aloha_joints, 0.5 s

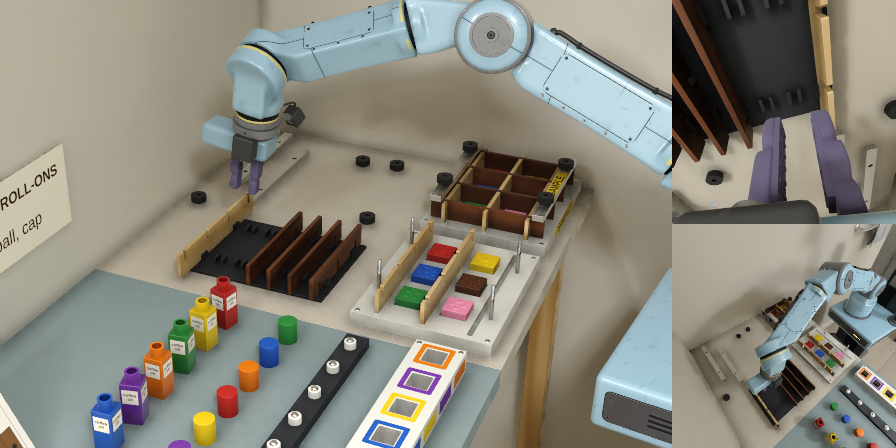R joints -5 59 21 52 -42 76 -96, 749 155 107, 13 2 -99, 98 13 13, 18. Torso joints 456. Camera -123 1366 855, 45 -75 -48, -86 -52 1
[-0.080, 1.030, 0.367, 0.911, -0.732, 1.325, -1.682, 0.25, 0.456]

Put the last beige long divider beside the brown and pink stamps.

[-0.111, 1.173, 0.350, 0.716, -0.745, 1.352, -1.728, 0.25, 0.456]
